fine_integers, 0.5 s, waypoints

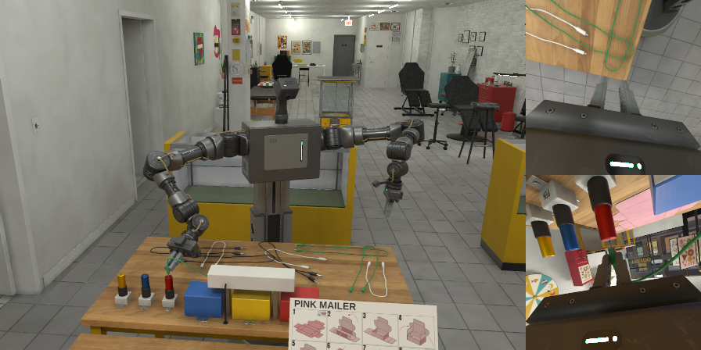R 577 -579 152, 69 -59 -42, 64 77 0, 10. L 420 387 203, -4 -13 -99, -94 34 0, 23. Base. Camera 2037 -610 943, -92 24 -30, 25 97 0
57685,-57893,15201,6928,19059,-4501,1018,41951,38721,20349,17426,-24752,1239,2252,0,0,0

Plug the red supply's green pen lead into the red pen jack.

57624,-57893,14349,6920,19052,-4487,0,41945,38755,20336,17427,-24753,1234,2252,0,0,1
